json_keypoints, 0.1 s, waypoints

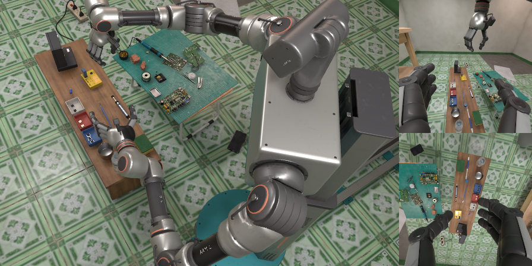R 680 -373 879, 0 0 -100, 55 84 0, 48, tips 0 -34 145, 23 32 146, 0 32 146, -23 32 146. L 577 -109 883, 52 -83 -17, -85 -53 0, 115, tips 0 67 145, 23 -66 146, 0 -66 146, -23 -66 146. Base. Camera 247 589 1983, 2 -53 -85, -98 -16 8
{"right": {"points": [680.2, -372.8, 998.8, 661.9, -401.4, 878.8, 699.0, -344.7, 878.8], "thumb": [0.0, -33.6, 144.8], "index": [23.0, 31.8, 146.3], "middle": [0.0, 31.8, 146.3], "ring": [-23.0, 31.8, 146.3]}, "left": {"points": [513.8, -8.5, 904.1, 519.4, -144.5, 883.3, 633.9, -72.6, 883.4], "thumb": [0.0, 67.1, 145.0], "index": [23.0, -65.8, 146.5], "middle": [0.0, -65.8, 146.5], "ring": [-23.0, -65.8, 146.5]}, "base": [0.0, 0.0, 0.000]}

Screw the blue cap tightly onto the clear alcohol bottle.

{"right": {"points": [681.0, -373.4, 988.0, 662.1, -401.6, 868.0, 698.9, -344.5, 868.1], "thumb": [0.0, -34.4, 145.2], "index": [23.0, 32.0, 146.6], "middle": [0.0, 32.0, 146.6], "ring": [-23.0, 32.0, 146.6]}, "left": {"points": [513.9, -8.6, 893.8, 519.2, -144.8, 872.9, 634.3, -72.5, 873.1], "thumb": [0.0, 67.5, 144.9], "index": [23.0, -65.5, 146.8], "middle": [0.0, -65.5, 146.8], "ring": [-23.0, -65.5, 146.8]}, "base": [0.2, 0.0, 0.000]}
